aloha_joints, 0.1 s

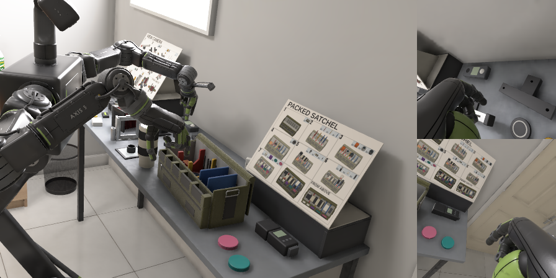R joints 71 85 -37 121 86 -78 26, 421 -350 368, 17 3 -98, 97 17 17, 45, tips 15 6 124, 15 87 125, 6 44 74, -10 40 66, -21 39 60. L joints 101 66 -108 93 61 -93 103, 484 482 176, -6 -2 -100, -24 -97 3, 47, tips 15 -5 124, 15 -89 125, 6 -44 74, -10 -40 66, -21 -39 59. Torso joints 431. Base. Camera 425 -1317 814, 8 92 -38, 99 -4 12
[1.768, 1.147, -1.876, 1.628, 1.059, -1.629, 1.795, 0.49, 0.015, -0.005, 0.124, 0.015, -0.089, 0.125, 0.006, -0.044, 0.074, -0.010, -0.040, 0.066, -0.021, -0.039, 0.059, 1.234, 1.486, -0.639, 2.108, 1.499, -1.356, 0.459, 0.47, 0.015, 0.006, 0.124, 0.015, 0.087, 0.125, 0.006, 0.044, 0.074, -0.010, 0.040, 0.066, -0.021, 0.039, 0.060, 0.431, 0.000, 0.000, 0.000]

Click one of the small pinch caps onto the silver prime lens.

[1.668, 1.157, -1.892, 1.600, 1.006, -1.529, 1.836, 0.49, 0.015, -0.004, 0.124, 0.015, -0.090, 0.125, 0.006, -0.043, 0.073, -0.010, -0.040, 0.065, -0.021, -0.039, 0.059, 1.234, 1.484, -0.639, 2.106, 1.498, -1.357, 0.458, 0.47, 0.015, 0.005, 0.124, 0.015, 0.087, 0.125, 0.006, 0.044, 0.074, -0.010, 0.040, 0.065, -0.022, 0.039, 0.060, 0.431, 0.000, 0.000, 0.000]
